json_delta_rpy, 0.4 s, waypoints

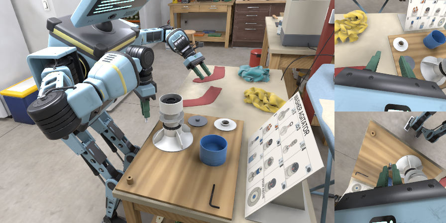R 377 -237 1009, 0 -1 -100, -68 73 -1, 12. L 509 243 973, 68 -29 -68, -40 -92 -1, 52. Camera 698 -890 1443, -29 81 -51, 95 31 -5

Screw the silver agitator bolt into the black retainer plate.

{"right": {"position": {"x": 36.4, "y": 129.7, "z": 51.7}, "rotation": {"roll": 0.2, "pitch": -0.1, "yaw": 10.0}, "grip": 0.00}, "left": {"position": {"x": 5.5, "y": 18.0, "z": -7.4}, "rotation": {"roll": -0.7, "pitch": -0.3, "yaw": 3.0}}}
